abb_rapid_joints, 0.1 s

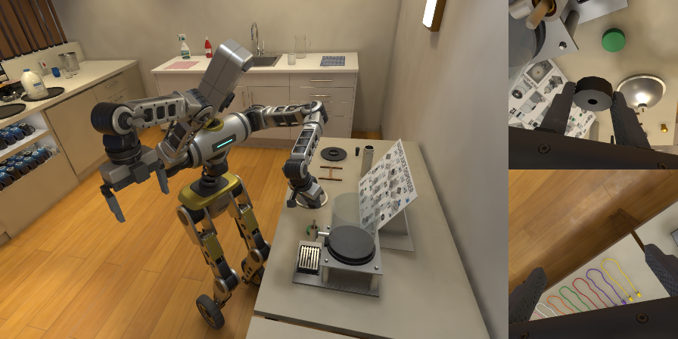R joints 142 -12 97 78 41 105 106, 345 -429 515, 0 0 -100, -10 100 0, 110. L joints 106 11 -108 86 -83 101 -23, 454 95 235, 2 44 -90, -100 6 1, 40. Torso joints 412. Base. Camera 933 -606 941, -62 56 -55, 71 70 -8
T_ROB_R: MoveAbsJ [142.0,-12.5,97.0,77.9,40.8,104.5,105.7], vmax, fine, tool0;
T_ROB_R: g_MoveTo 110.0;
T_ROB_L: MoveAbsJ [106.2,11.2,-108.2,85.8,-82.5,101.0,-23.5], vmax, fine, tool0;
T_ROB_L: g_MoveTo 40.0;
Set_torso [412.0];
Set_base [0.0,0.0,0.0];

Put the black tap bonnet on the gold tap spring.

T_ROB_R: MoveAbsJ [142.0,-12.4,97.0,77.7,40.8,104.6,105.7], vmax, fine, tool0;
T_ROB_L: MoveAbsJ [107.0,3.8,-108.0,72.7,-81.8,101.8,-32.0], vmax, fine, tool0;
T_ROB_L: g_MoveTo 30.1;
Set_base [0.3,0.0,0.0];
